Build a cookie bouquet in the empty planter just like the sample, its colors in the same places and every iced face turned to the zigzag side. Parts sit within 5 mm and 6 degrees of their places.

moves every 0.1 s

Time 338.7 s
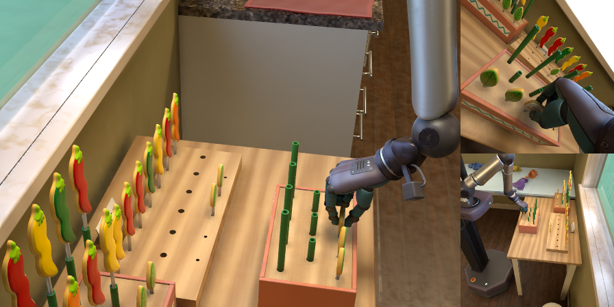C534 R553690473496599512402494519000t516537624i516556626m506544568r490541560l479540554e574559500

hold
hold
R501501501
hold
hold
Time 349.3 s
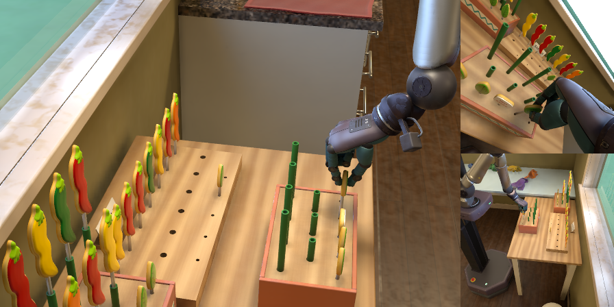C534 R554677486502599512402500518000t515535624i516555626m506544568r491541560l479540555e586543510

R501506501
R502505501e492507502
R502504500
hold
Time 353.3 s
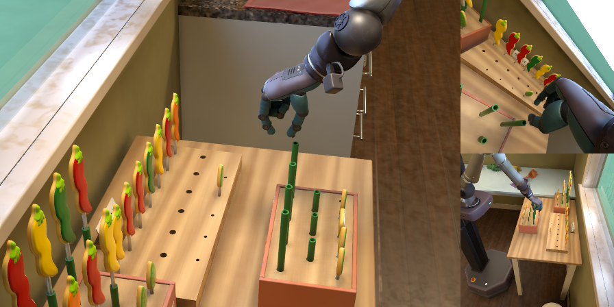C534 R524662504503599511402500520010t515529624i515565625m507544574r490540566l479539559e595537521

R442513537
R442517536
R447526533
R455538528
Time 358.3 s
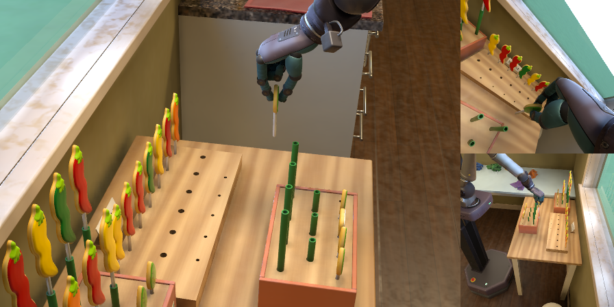C534 R525643503501599512402499518000t515537624i516557625m507544568r490541561l478540555e609528520

R566482477
R568494482
R562514488
R549535492
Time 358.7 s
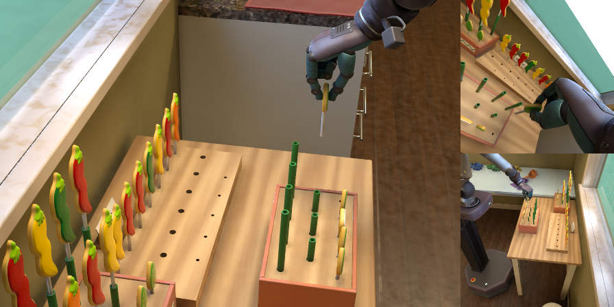C534 R546639496501599513402499517000t515537624i516557625m507544568r490541561l478540555e625522516

R532554496
R517565498
R508566499499499500500
R504559499e428537504
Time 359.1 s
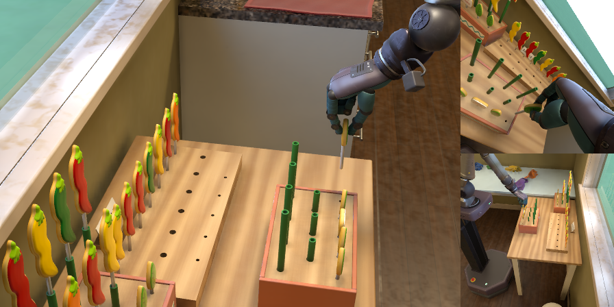C534 R554658495502599513402500518000t515537624i516557625m507544568r490541561l478540555e609528515

R503547499
R502535500
R501522500
hold
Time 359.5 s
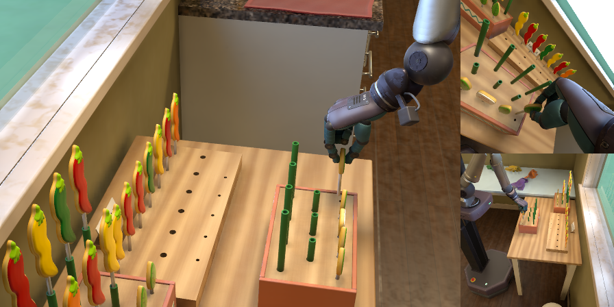C534 R554671494502599512401500517000t515537624i516557625m507544568r490541561l478540555e593538517

hold
hold
hold
R505502508
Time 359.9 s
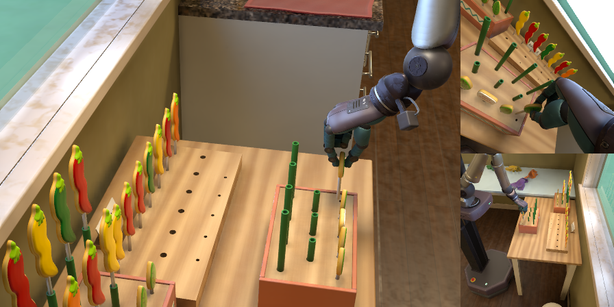C534 R554672494502599512401500517000t515537624i516557625m507544568r490541561l478540555e592539517

R508504514
R509506516
R508507513
R505507507
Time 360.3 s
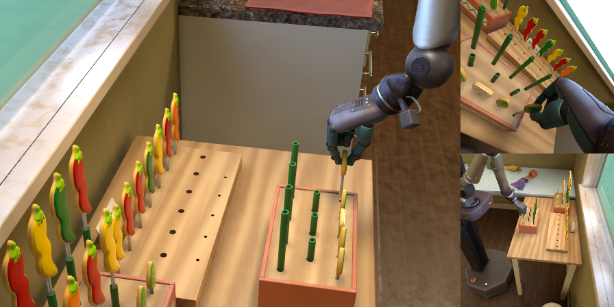C534 R556674498502599512401500517000t515537624i516557625m507544568r490541561l478540555e591540519

R503507503
R502506501
R502505501
R501505501
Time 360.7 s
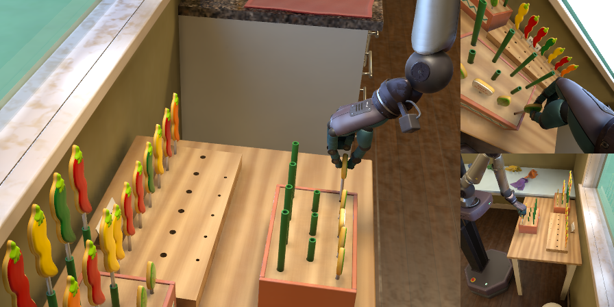C534 R556677499502599512401500517000t515537624i516557625m507544568r490541561l478540555e589542520

R501505501
R501506501
R502506501
hold
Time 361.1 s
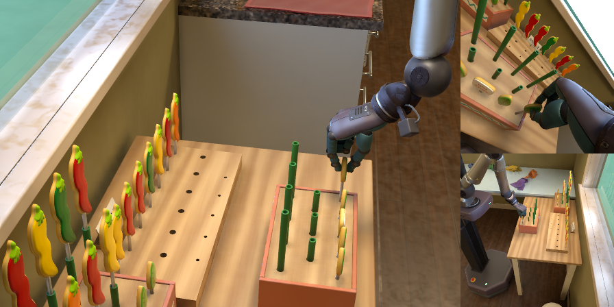C534 R556679499502599512401500517000t515537624i516557625m507544568r490541561l478540555e586544520

R501502501
hold
hold
hold
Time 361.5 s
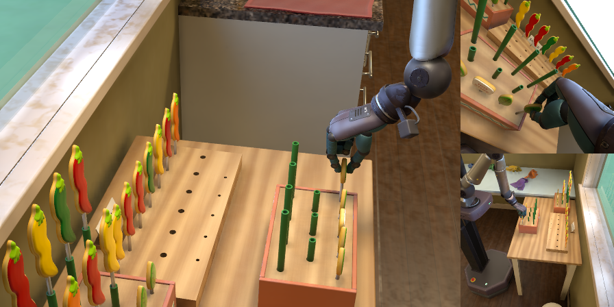C534 R556679499502599512401500517000t515537624i516557625m507544568r490541561l478540555e586544520

hold
Rt502506499m500500499r500501499l501500499
hold
R502500500
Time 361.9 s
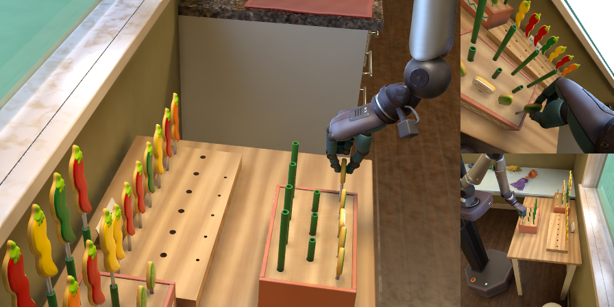C534 R556679499502599512401500517000t515537625i516557625m507544567r490542560l479540554e586544520

R503506500499501501500
R503513500499502502500
R504518500499503503500
R503519500499503503500
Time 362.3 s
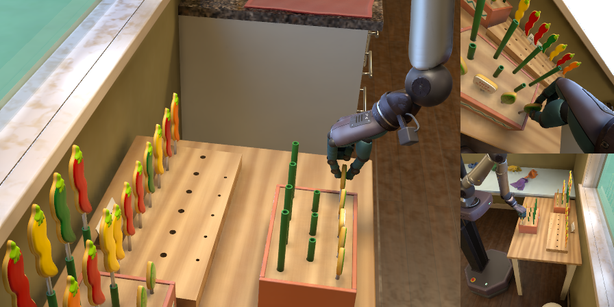C534 R557682499501599511402498519000t516537625i516557625m507544567r490542560l479540554e582548520

R503517501
R502513501
R502508501
hold
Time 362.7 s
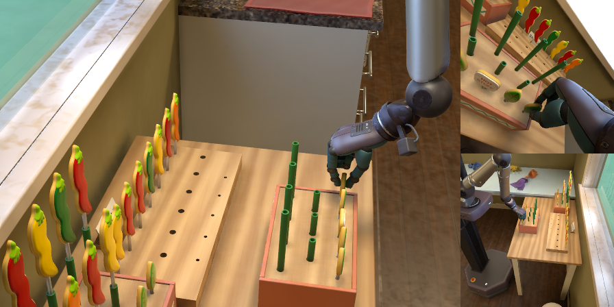C534 R557687499499599511402497520000t516537625i516557625m507544567r490542560l479540554e577554520

hold
hold
Rt500505498i500496499
Rt500502500i500498500
Rt500499500i500501500
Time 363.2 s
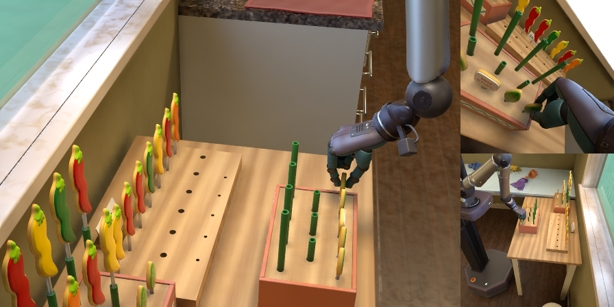C534 R557687499499599511402497520000t515537625i516557626m507544567r490542560l479540554e577554520

Rt501497500i500503500
Rt501495500i500505500
Rt500492500i499508500m500500502r500500502l500500502
Rt499494500i499505500m500501503r500498503l500500503
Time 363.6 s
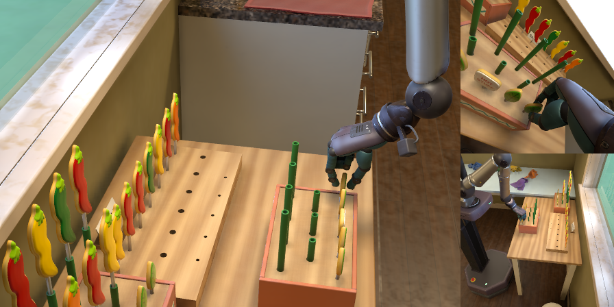C534 R557688499499599511402497520006t516532625i516562626m507544568r490542560l479540554e577554520

Rm499501503r500498504
Rm499500502r500499503
Rm500500502r500500502l500500502
R501498500m500500502r500500502
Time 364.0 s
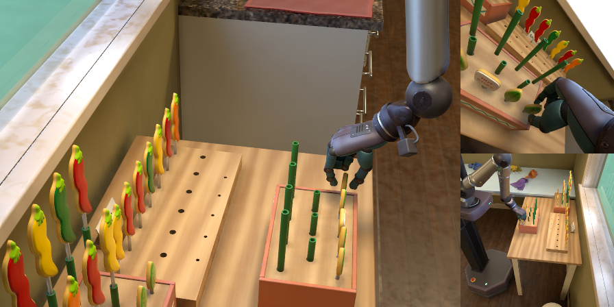C534 R557688499499599511402497520011t515528625i515565626m506544571r490540565l479540558e577554520

R501490500m500500502
R501479500t500501500l500499501
R501464501m500500501
R500452502m500499501e548452501
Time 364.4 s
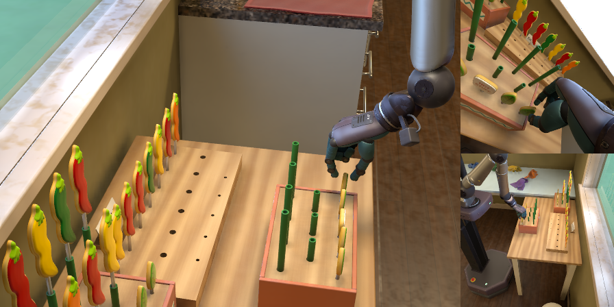C534 R557681499499599511402497520010t515529625i515565626m506544573r490540566l478539559e581549520

R495443505e564445502
R489439509499500500500e574446501
R477445517498500500500m500500501e567457502
R465455525
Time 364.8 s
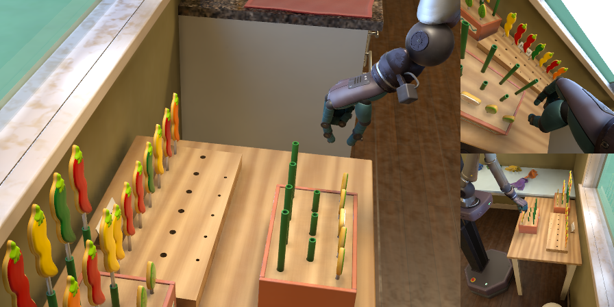C534 R552663502499600510402497521010t515529625i515565626m506543574r490540566l478539559e602532520

R453473533498500500500
R447488538498499500500
R444500541498499500500
R443505542498499500500
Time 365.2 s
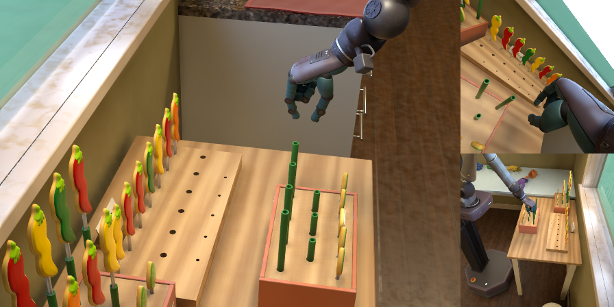C534 R536659514500600508402498520010t515529625i515565626m506543574r490540566l478539559e606530523

R443507542498500500500
R443508542498500500500e471521514
R444508542e470522508
R445508541498500500500e468523497
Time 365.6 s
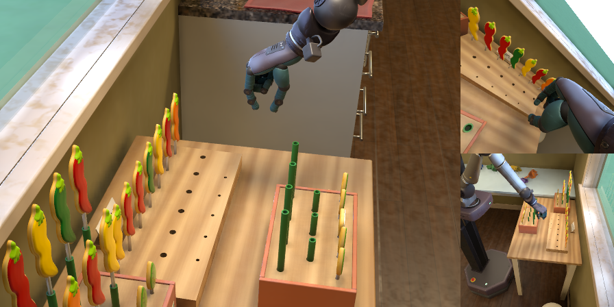C534 R520661526500600505402499520010t515529625i515565626m506543574r490540566l478539559e597537527

R454506534e471519484
R464505525499500502500e472516466
R473501518e476516449
R478500515500500501500e478517450
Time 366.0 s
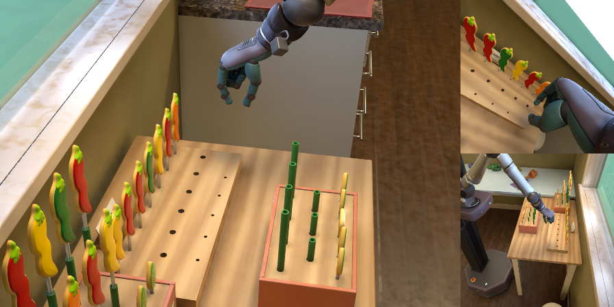C534 R507664535500600504402499520010t515529625i515565626m506543574r490540566l478539559e587543519

R479499514e481518462
R476500517499500500500e480521476
R467503525e474530485
R456506532e468540492
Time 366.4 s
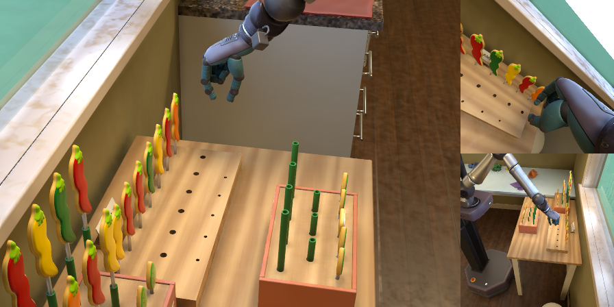C534 R497665542500600503402500520010t515529625i515565626m506543574r490540566l478539559e581549508

R448508538499499500500e464548500
R447508538498499500500e465552507
R452506535
R461505529
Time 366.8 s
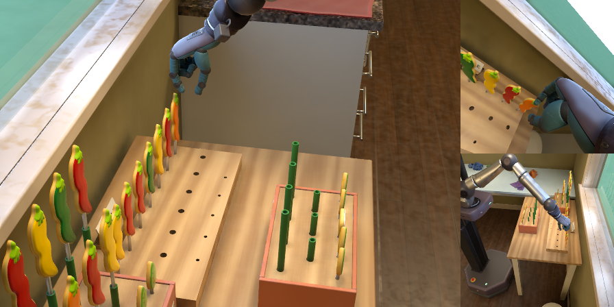C534 R480667554501600501402501519010t515529625i515565626m506543574r490540566l478539559e570565509

R471504522499500501500
R480502515
hold
R496500504
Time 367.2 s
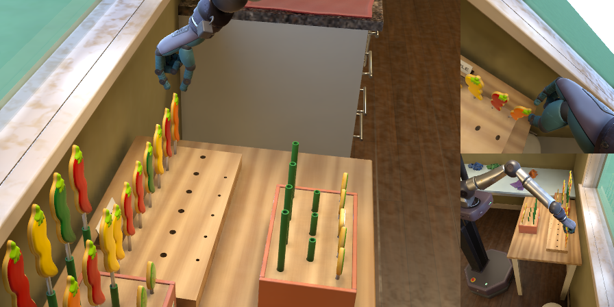C534 R473668558500600500402500519010t515529625i515565626m506543574r490540566l478539559e565573513

hold
hold
hold
R501503501t500498500i500501500
R501507501
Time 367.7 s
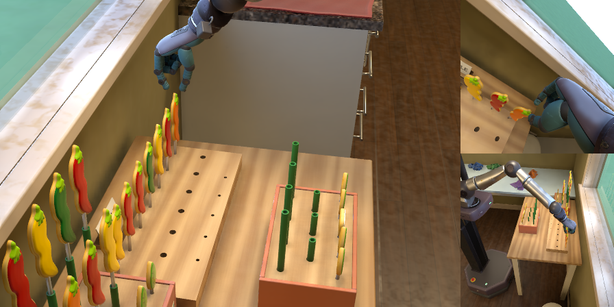C534 R473669559500600500402500519010t515529625i515565626m506543574r490540566l478539559e565574513

R501514501i500501500
R501519501
R501522501
R500522501
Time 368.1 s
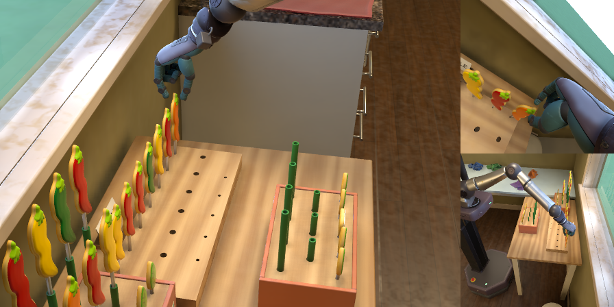C534 R473675559500600500402500519012t515527625i515566626m506544575r490540566l478539559e564577515

R500517500
R501511500
R501505500
hold
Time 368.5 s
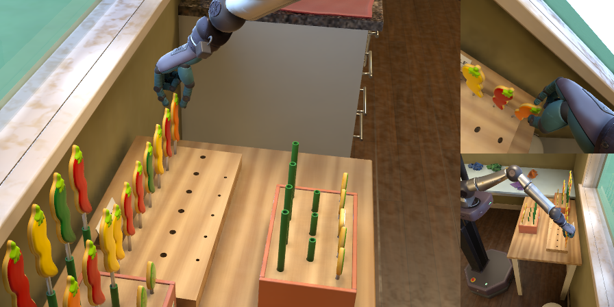C534 R473679559500600500402500519012t515527625i515566626m506544575r490540566l478539559e563579516

hold
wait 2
Rt500507500i500494500
hold
Rt500507500i500493500
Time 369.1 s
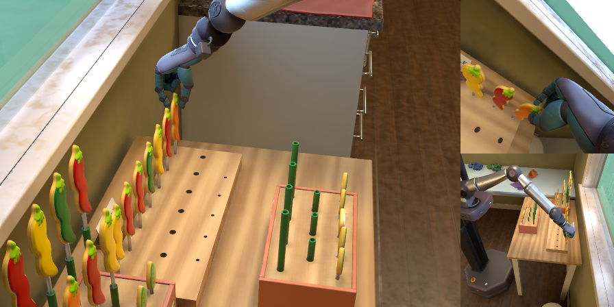C534 R473679559500600500402500519008t515531625i515563626m506544575r490540566l478539559e563579516

Rt500506500i501493500
Rt500506500i501493500
Rt500506499i501493499
Rt501505498i501495498m500500499
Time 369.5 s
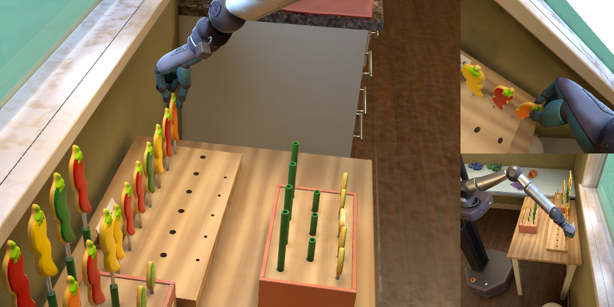C534 R473679559500600500402500519000t515536625i516557627m506544575r490540566l478539559e563579516

Rt501509496i502491496m500500497r500501498l501500498
Rr500500497
Rt501510497i501490497m500500497r500500497l501500497
Ri501491497m500500497r500500497
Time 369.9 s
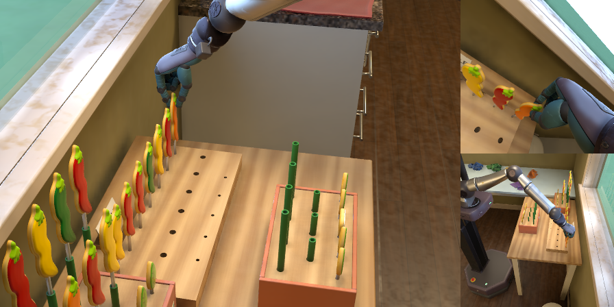C534 R473679559500600500402500519000t515537624i517556626m506544572r490540564l479539557e563579516

Rt501509498m500500497r500500497l500500498
R502497501m500500497r500500497l500500498
R502488501t501508498i501492498m500500497r500500497l500501498
R501477501i501493498m500500497r500501498l500501498e503491493
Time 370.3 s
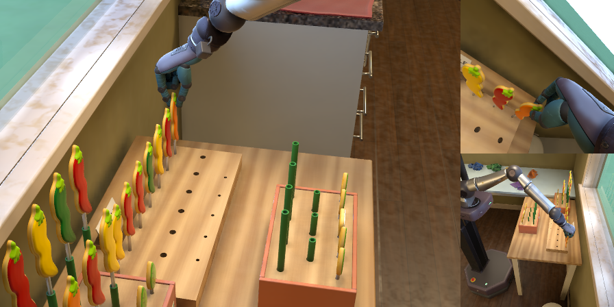C534 R473679559500600500402500519000t515537625i516556626m506544568r490540560l479540555e563579516

R501461500t501507498m500501498e506483489
R502449498r499502499e510476486
R505439492e514469483
R509435485m500500501r500501500e518464478
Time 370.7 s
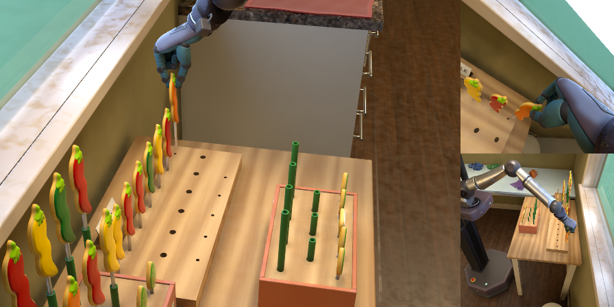C534 R473664558500600500402500519000t515537625i516556626m506545566r490542558l479541553e566572512

R515439471i501493498r500500501e522461470
R520447459m500499501l500500501e526461464
R525462447e529464459
R527473440e530469457
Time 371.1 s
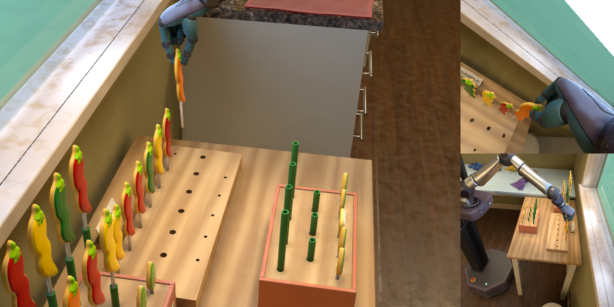C534 R478647546500600500402499519000t515537625i516556626m506544567r490542559l478540554e574559501

R529482436e531473456
R530486435e533477457
R531487434499499500500e534480457
R531488434e536484457
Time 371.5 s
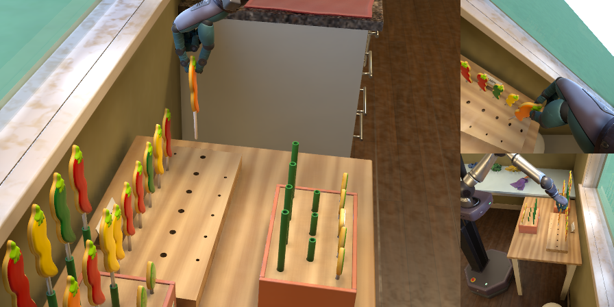C534 R486642525500600500402499519000t515537625i516556626m506544567r490542559l478541554e585550487

R531488433e537487457
R530488433
R530488433
R530488434
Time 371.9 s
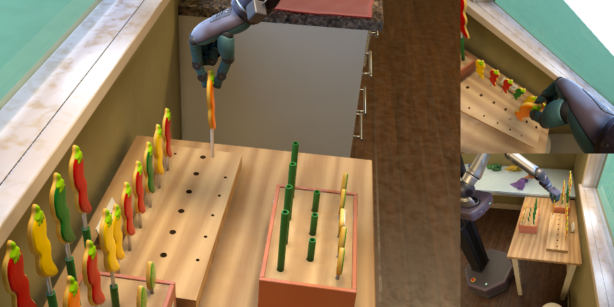C534 R495638503499600500402499518000t515537625i516556626m506544567r490542559l478541554e597546473

R530488434t502506498
R531487434
R532488434
R535488435e547508462
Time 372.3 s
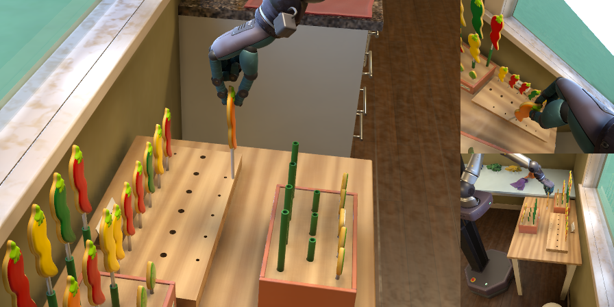C534 R504634482499600500402499518000t516537625i516556626m506544567r490542559l478541554e610546461

R541489441500499500500e551507467
R549491447
R558496460
R563502473
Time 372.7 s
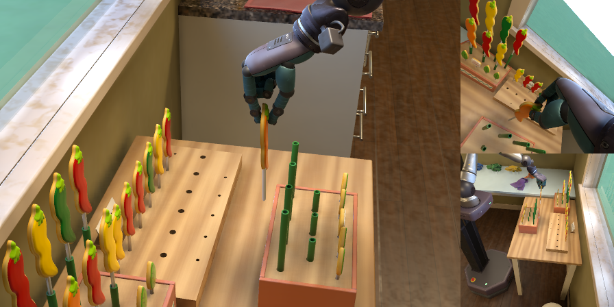C534 R518632464499600500402499518000t516536625i516556626m506544567r490542559l478541554e628547451

R556513484
R542523492
R525526496e510499499
R513523499e498499501
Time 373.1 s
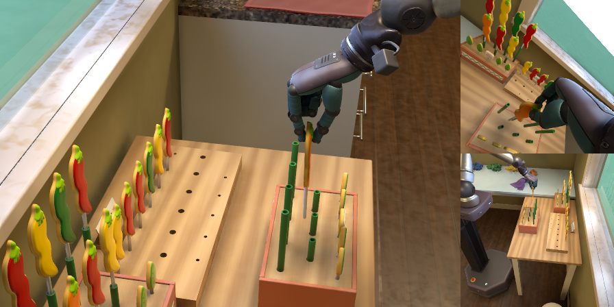C534 R533637459499600500402499518000t516536625i516556626m506544567r490542559l478541554e639545450

R505514500
R502507501
hold
hold
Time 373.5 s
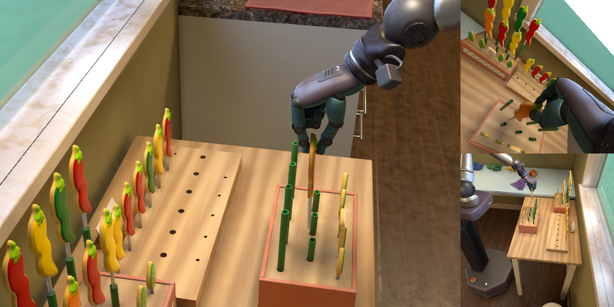C534 R534641459499600500402499518000t516536625i516556626m506544567r490542559l478541554e638545451

hold
R504504501
R508508501
R508512501
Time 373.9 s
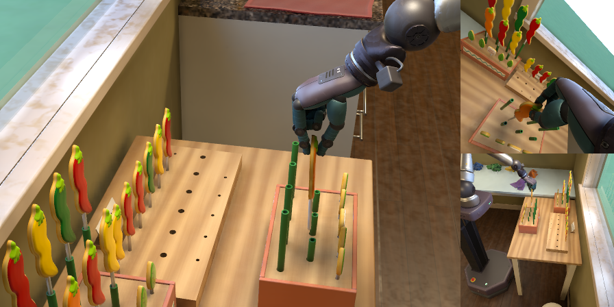C534 R535642459499600500402499518000t516536625i516556626m506544567r490542559l478541554e638545451

R506513501
R504511501
R502509501
R501507501
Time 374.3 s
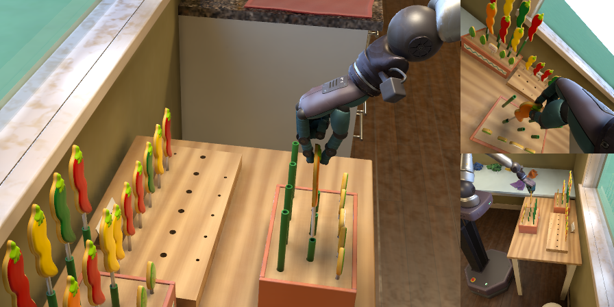C534 R536646459499600500402499518000t516536625i516556626m506544567r490542559l478541554e638545450

R501506501
R501506501
R501506501
R501505501
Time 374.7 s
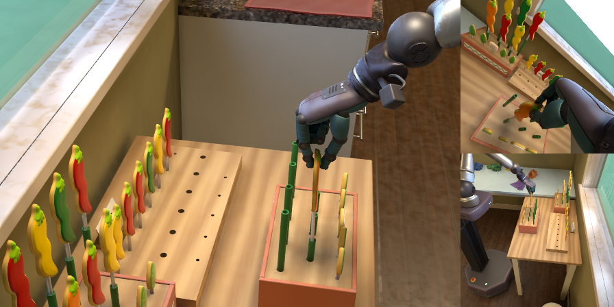C534 R536648459499600500402499518000t516536625i516556626m506544567r490542559l478541554e636546450

hold
hold
Rt500506498
hold
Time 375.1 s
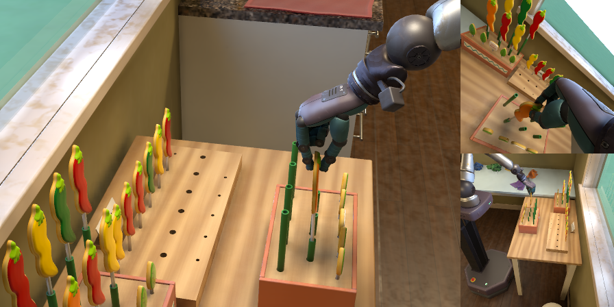C534 R536649459499600500402500518000t516536625i516556626m506544567r490542559l478541554e636546450

hold
R500508500501501500500
R500516499501502500500
R499520498501502500500
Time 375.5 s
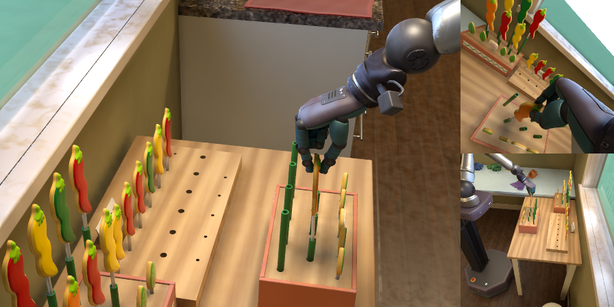C534 R536651459500600501402499518000t515536624i516556626m506544567r490542559l478541554e635548448

R498517498501502499500
R498512500
R500508501
R505504501500500503500
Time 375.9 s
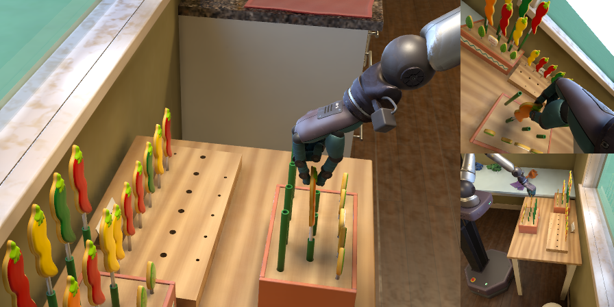C534 R535656458500600502402500520000t515536624i516556626m506544567r490542559l478541554e633551446

R510501501500500506500
R512501501500500506500
R510501502500500505500
R506501501
